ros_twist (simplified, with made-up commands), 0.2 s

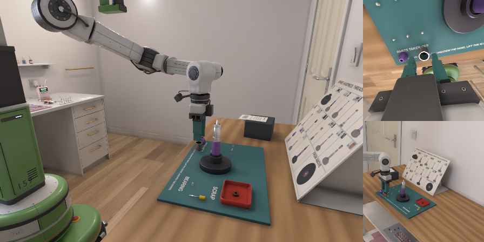R 796 113 66, 0 0 -100, -3 -100 0, 37. Base. Camera 965 -584 340, -31 90 -29, 95 32 0

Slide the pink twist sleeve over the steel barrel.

twist: {linear: {x: -0.003, y: 0.002, z: -0.013}, angular: {x: 0.00, y: 0.00, z: 0.09}}
gripper: {position: 0.037}
cmd_vel: {linear: {x: 0.000, y: 0.000}, angular: {z: 0.00}}
